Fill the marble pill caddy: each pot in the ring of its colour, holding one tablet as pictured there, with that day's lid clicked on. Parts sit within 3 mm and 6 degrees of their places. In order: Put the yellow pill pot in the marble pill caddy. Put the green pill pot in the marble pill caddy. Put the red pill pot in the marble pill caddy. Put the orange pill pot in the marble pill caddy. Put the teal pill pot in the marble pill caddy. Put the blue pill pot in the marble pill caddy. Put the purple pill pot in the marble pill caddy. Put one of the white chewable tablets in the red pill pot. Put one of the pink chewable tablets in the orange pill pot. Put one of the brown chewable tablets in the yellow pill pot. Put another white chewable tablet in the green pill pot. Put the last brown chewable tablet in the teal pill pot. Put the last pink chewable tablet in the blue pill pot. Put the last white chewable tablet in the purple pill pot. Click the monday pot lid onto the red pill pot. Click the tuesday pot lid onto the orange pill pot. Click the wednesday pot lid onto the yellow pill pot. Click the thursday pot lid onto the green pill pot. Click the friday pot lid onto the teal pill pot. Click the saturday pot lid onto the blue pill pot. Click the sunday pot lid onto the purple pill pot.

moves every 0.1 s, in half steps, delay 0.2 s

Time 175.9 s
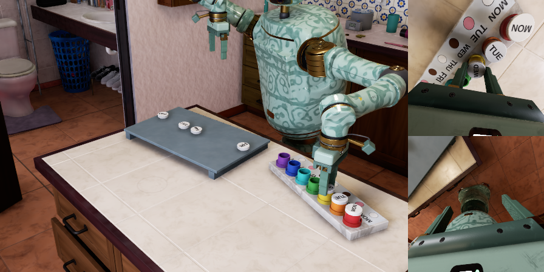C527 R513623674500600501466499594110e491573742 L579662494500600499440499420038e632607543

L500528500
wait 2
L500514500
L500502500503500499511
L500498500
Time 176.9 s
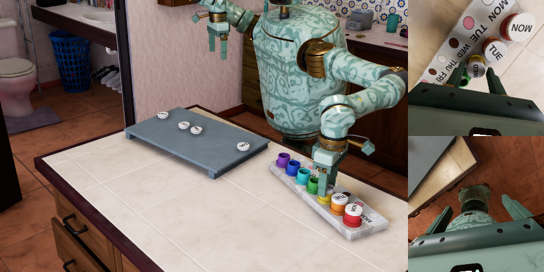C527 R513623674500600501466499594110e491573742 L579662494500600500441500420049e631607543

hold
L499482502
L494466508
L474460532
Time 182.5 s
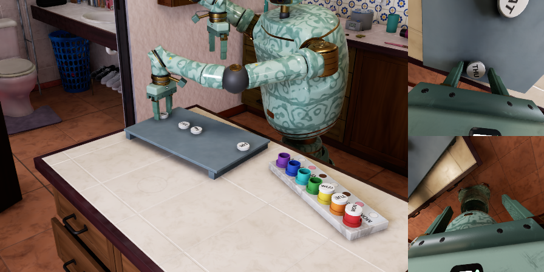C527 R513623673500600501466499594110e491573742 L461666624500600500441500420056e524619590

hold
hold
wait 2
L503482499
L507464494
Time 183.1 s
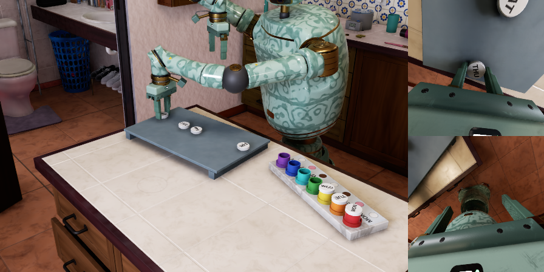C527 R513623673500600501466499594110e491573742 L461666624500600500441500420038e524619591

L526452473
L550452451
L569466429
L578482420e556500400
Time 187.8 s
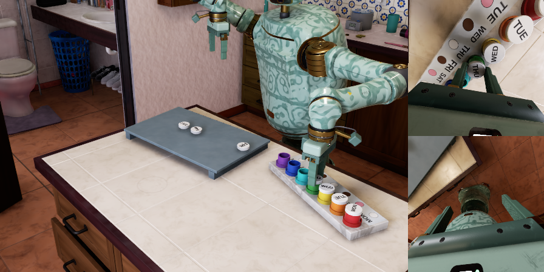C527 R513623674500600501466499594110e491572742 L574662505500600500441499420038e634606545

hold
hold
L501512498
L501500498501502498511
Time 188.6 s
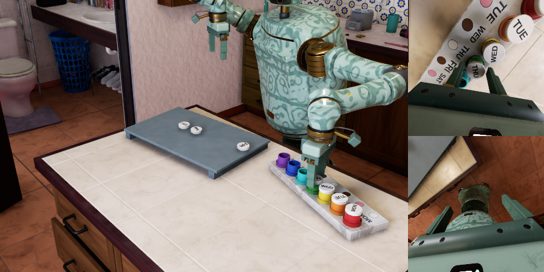C527 R513623673500600501466499594110e491573742 L574662504501600500440500420049e634606544

hold
L499484502
L497468507
L480460528
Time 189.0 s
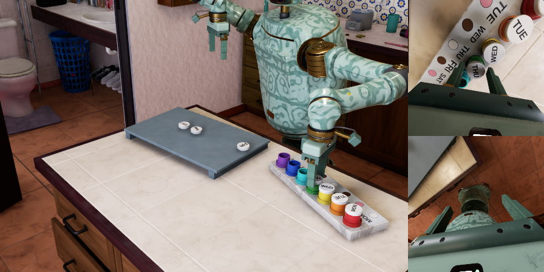C527 R513623673500600501466499594110e491573742 L574662504500600500440500420049e634606544

L462462553500500500507
L446476572
L439490582
L436498583
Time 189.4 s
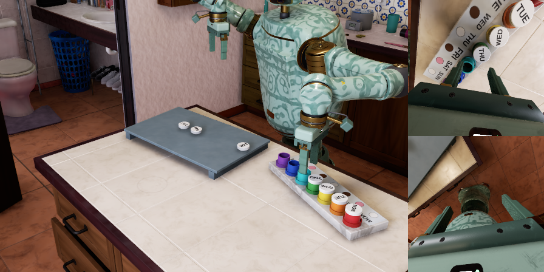C527 R513623673500600501466499594110e491573742 L568654512500600499440500420056e633605544

L436502585
L436504585
L436504583
L436508583
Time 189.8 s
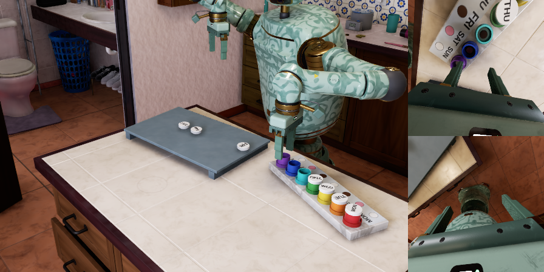C527 R513623673500600501466499594110e491573742 L554654530500600499440500420056e626606541

L438510584502500501500
L440512580e426520487
L445510574e426514492
L454508560
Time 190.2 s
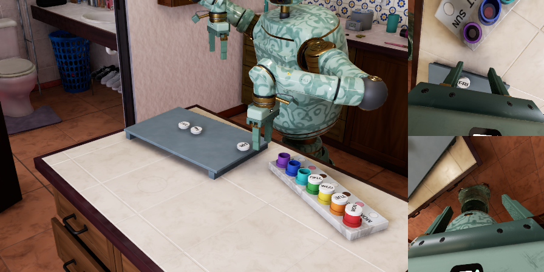C527 R513623673500600501466499594110e491573742 L540656547500600500440500420056e613611537

L463508549
L476504533
L485502522
L493500510
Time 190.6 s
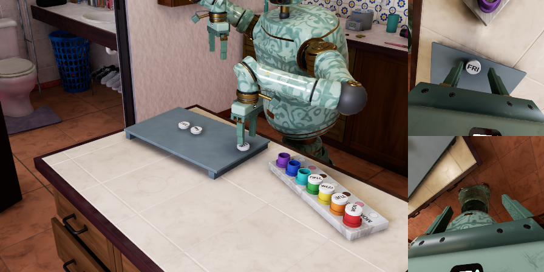C527 R513623673500600501466499594110e491573742 L531657558500600500440500420056e599614536

L498500504
hold
hold
L502510501
L502522501
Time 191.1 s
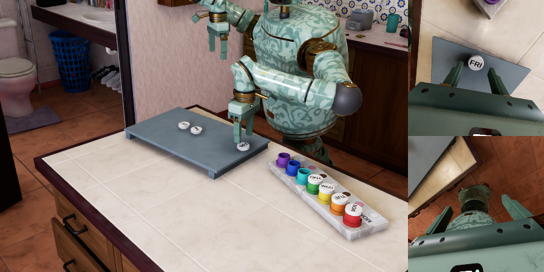C527 R513623673500600501466499594110e491573742 L529658561500600500440500420056e596615536

L502532501
L501532498
L500526500
L502516501
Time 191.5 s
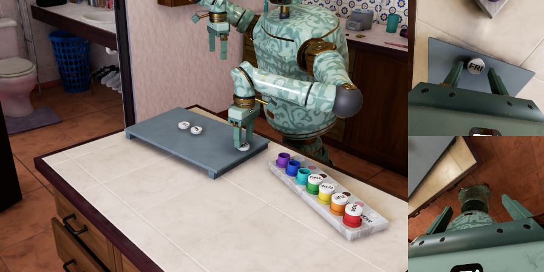C527 R513623673500600501466499594110e491573742 L529663561500600500440500420056e596616536

L502506501
hold
hold
L500500500500500500478
hold
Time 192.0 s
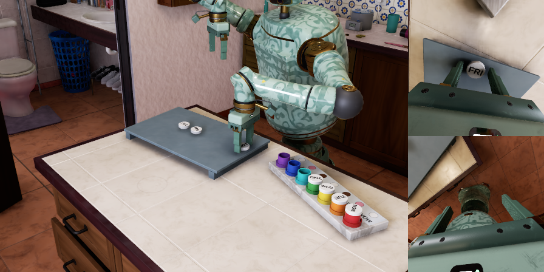C527 R513623673500600501466499594110e491573742 L529666561500600500440500420056e597618536

hold
hold
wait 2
L501482503
L503464499
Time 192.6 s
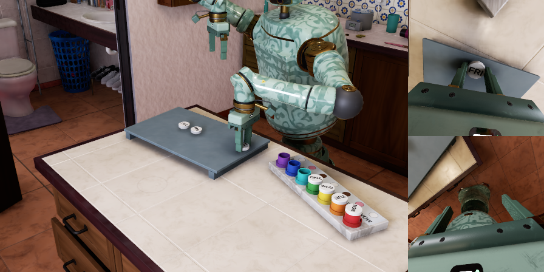C527 R513623673500600501466499594110e491573742 L529666561500600500440500420038e597618536

L511444485
L525434470
L547448447
L565472429
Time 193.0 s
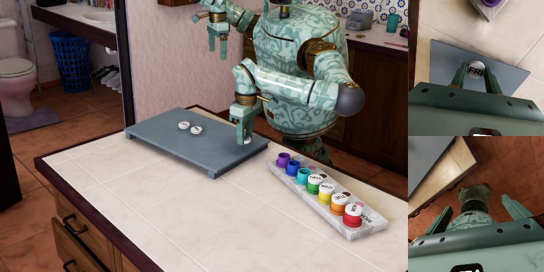C527 R513623673500600501466499594110e491573742 L531658559500600500440500420038e598615536

L572490419
L573496417
L573500417
L573502417
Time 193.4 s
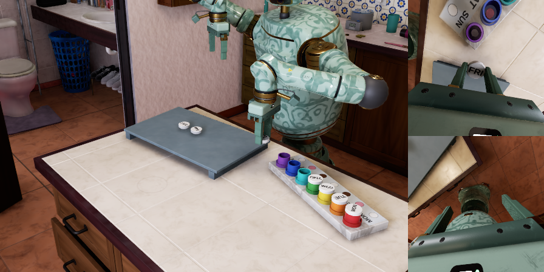C527 R513623673500600501466499594110e491573742 L544652544500600500440500420038e613611537

L570504423
L566506427
L554506437e533496515
L543506452e523502511
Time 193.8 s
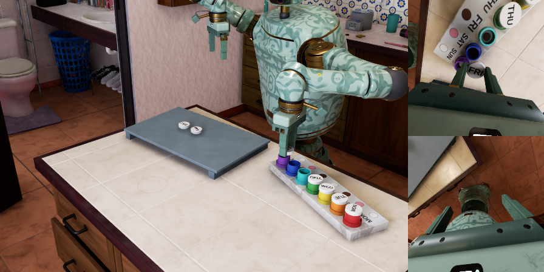C527 R513623673500600501466499594110e491573742 L560653527500600501440500420038e629606542

L530504465
L519502478
L509500491
hold
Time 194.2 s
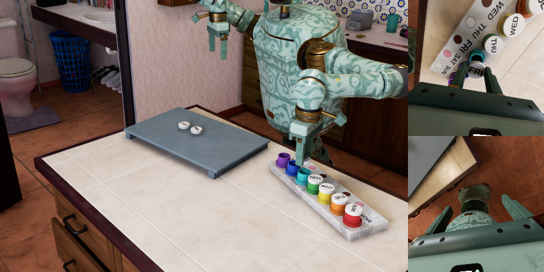C527 R513623673500600501466499594110e491573742 L568654517500600500440500420038e635606545

L502498501
hold
L502500501
L500510500
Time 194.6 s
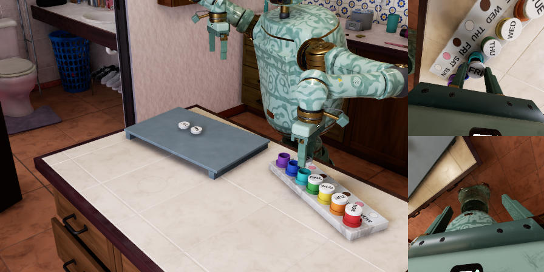C527 R513623673500600501466499594110e491573742 L569654516500600500440500420038e635606545

L500522500
L502528501
L502528501
L502526501
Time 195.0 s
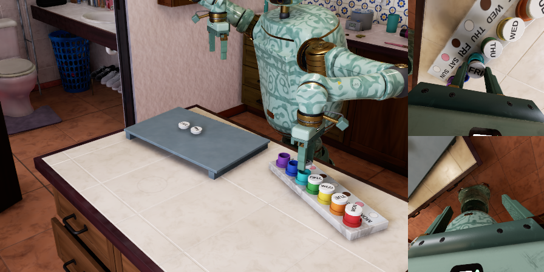C527 R513623673500600501466499594110e491573742 L569657516500600500440500420038e635606545

L499522502
L499518502
L499520502
L500524500
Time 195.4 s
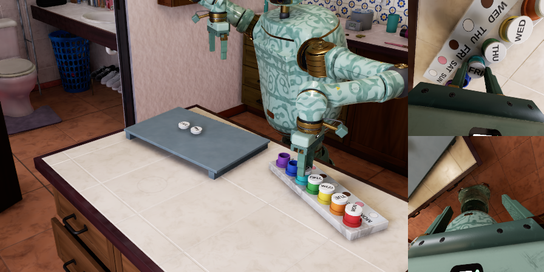C527 R513623674500600501466499594110e491573742 L569662516500600500440500420038e635606545

L500528500
hold
hold
hold
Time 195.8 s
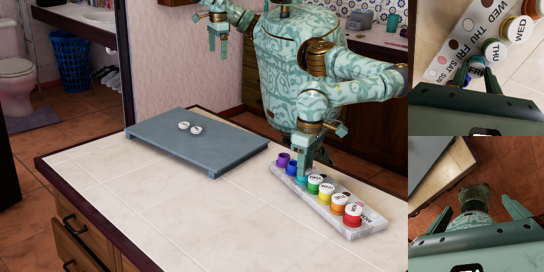C527 R513623674500600501466499594110e491573742 L569662516499600499440499420038e635606545

L500512500
L500500500503500499511
L500498500
hold
hold
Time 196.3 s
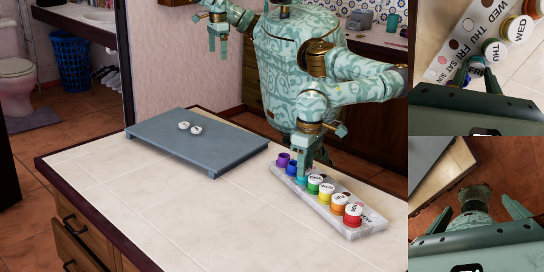C527 R513624673500600501466499594110e491573742 L569662516500600500440500420040e635606545

hold
hold
L499482502
L495466506
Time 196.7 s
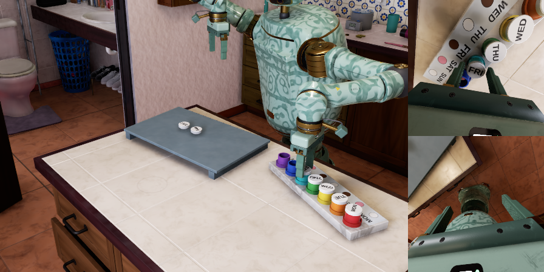C527 R513623673500600501466499594110e491573742 L569662516500600500440500420049e635606545

L474460527
L452462550498500499507
L435474567
L427488574
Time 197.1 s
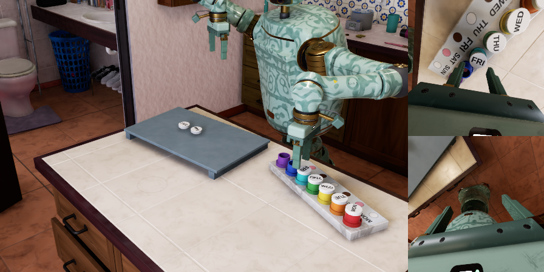C527 R513623673500600501466499594110e491573742 L565655520500600500440500420050e634605544

L424494577502500501500
L423496579
L423496579
L423496579e408516483
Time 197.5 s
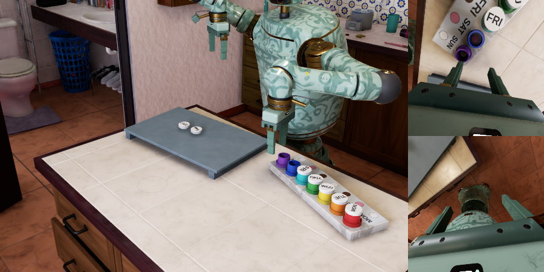C527 R513623673500600501466499594110e491573742 L549652536500600500440500420056e623608540

L422496576e403512489
L424498577
L424502577
L424502577
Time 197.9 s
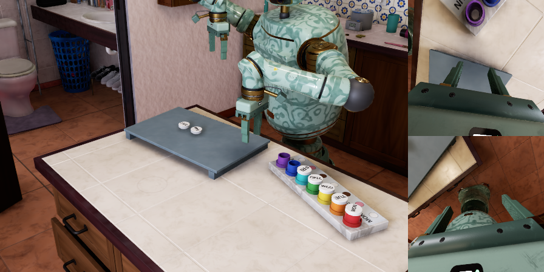C527 R513623673500600501466499594110e491573742 L532652552500600500440500420056e603612536

L424504577
L423506579
L424508577
L424510577
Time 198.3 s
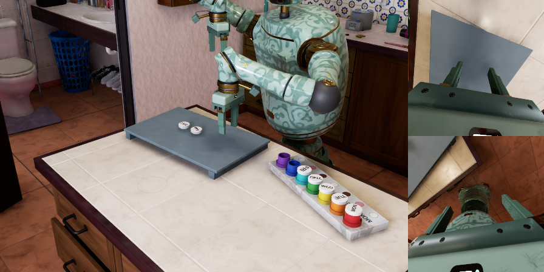C527 R513623673500600501466499594110e491573742 L515653569500600500440500420056e582614538

L424512577
L422512576
L425512573
L433510568
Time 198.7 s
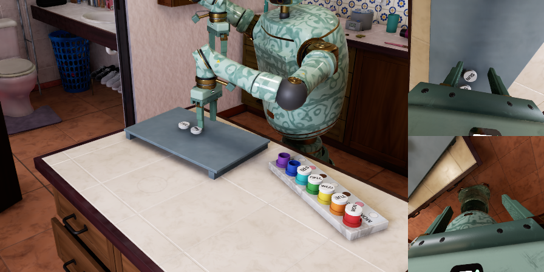C527 R513623673500600501466499594110e491573742 L499655585501600500440500420056e561615546

L442508557e442514552
L454508545
L468506529
L481504517
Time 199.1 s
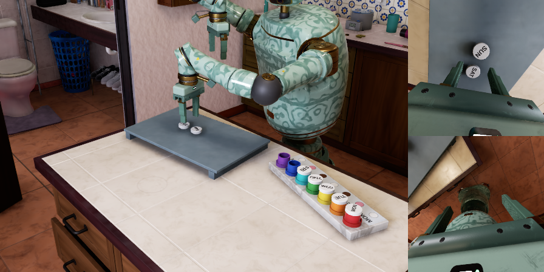C527 R513623673500600501466499594110e491573742 L485657599501600500440500420056e545616558

L491500509
L496500503
hold
hold
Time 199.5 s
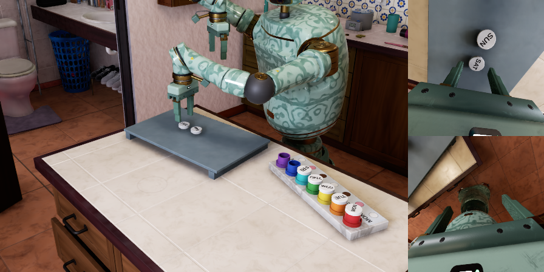C527 R513623673500600501466499594110e491573742 L481658602500600500440500420056e540617563

L503510499
L501522498
L500530500
L500530500
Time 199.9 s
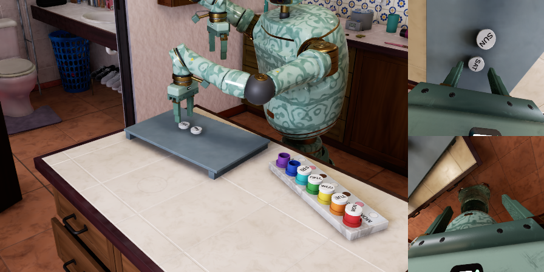C527 R513623673500600501466499594110e491573742 L481659602500600500440500420056e540617563

L502526501
L502516501
L502506501
hold
